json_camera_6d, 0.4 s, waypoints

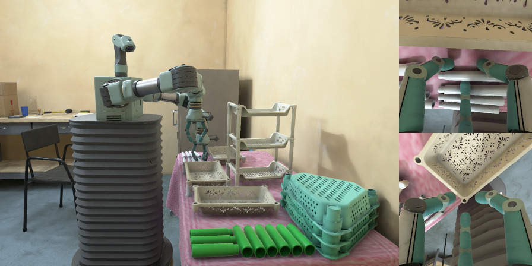R -19 32 1363, 0 98 17, -93 6 -37, 35, tips 0 -26 146, 22 13 146, -22 13 146. L 13 151 1662, -1 98 18, 65 14 -75, 40, tips 0 28 147, 24 -14 147, -24 -14 146. Base. Camera 459, 1 -98 -17
{"right": {"position": [-0.019, 0.032, 1.363], "rotation": [0.373, 0.162, -0.913, -0.928, 0.063, -0.368], "gripper": 0.035, "thumb": [0.000, -0.026, 0.146], "index": [0.022, 0.013, 0.146], "middle": [-0.022, 0.013, 0.146]}, "left": {"position": [0.013, 0.151, 1.662], "rotation": [0.763, -0.109, 0.637, 0.646, 0.140, -0.750], "gripper": 0.040, "thumb": [0.000, 0.028, 0.147], "index": [0.024, -0.014, 0.147], "middle": [-0.024, -0.014, 0.146]}, "base": [0.000, 0.000, 0.000]}

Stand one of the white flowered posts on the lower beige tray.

{"right": {"position": [-0.019, 0.032, 1.363], "rotation": [0.373, 0.163, -0.913, -0.928, 0.063, -0.368], "gripper": 0.036, "thumb": [0.000, -0.025, 0.146], "index": [0.022, 0.013, 0.146], "middle": [-0.023, 0.013, 0.147]}, "left": {"position": [0.015, 0.154, 1.663], "rotation": [0.764, -0.109, 0.636, 0.645, 0.139, -0.751], "gripper": 0.040, "thumb": [0.000, 0.028, 0.147], "index": [0.024, -0.014, 0.147], "middle": [-0.024, -0.014, 0.147]}, "base": [0.000, 0.000, 0.000]}
